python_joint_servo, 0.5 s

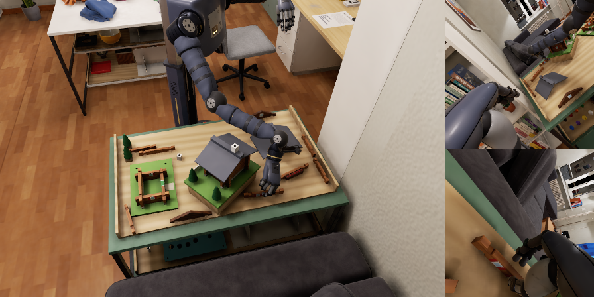R joints 44 26 -16 43 -13 -78 47, 597 -543 52, -34 -22 -91, 54 -84 0, 24, tips 15 27 124, 23 67 126, 7 66 125, -10 41 66, -22 40 59. L joints 30 66 -6 135 99 -71 -6, 389 190 379, 13 -22 -97, -48 84 -26, 96, tips 15 12 123, 21 -106 124, 4 -106 125, -13 -107 122, -28 -104 102. Torso joints 719. Base. Camera 761 -1305 1144, -28 61 -74, 91 42 -1
right.servo_j([0.768, 0.453, -0.281, 0.753, -0.230, -1.359, 0.820])
right.gripper.move(0.024)
right.move_thumb(0.015, 0.027, 0.124)
right.move_index(0.023, 0.067, 0.126)
right.move_middle(0.007, 0.066, 0.125)
right.move_ring(-0.010, 0.041, 0.066)
right.move_little(-0.022, 0.040, 0.059)
left.servo_j([0.529, 1.148, -0.106, 2.352, 1.722, -1.247, -0.109])
left.gripper.move(0.096)
left.move_thumb(0.015, 0.012, 0.123)
left.move_index(0.021, -0.106, 0.124)
left.move_middle(0.004, -0.106, 0.125)
left.move_ring(-0.013, -0.107, 0.122)
left.move_little(-0.028, -0.104, 0.102)
torso.move(0.719)
base.move(0.000, 0.000, 0.000)

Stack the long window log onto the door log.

right.servo_j([0.784, 0.433, -0.290, 0.660, -0.246, -1.289, 0.851])
right.gripper.move(0.011)
right.move_thumb(0.015, 0.034, 0.124)
right.move_index(0.023, 0.058, 0.125)
right.move_middle(0.007, 0.058, 0.125)
right.move_little(-0.021, 0.040, 0.059)
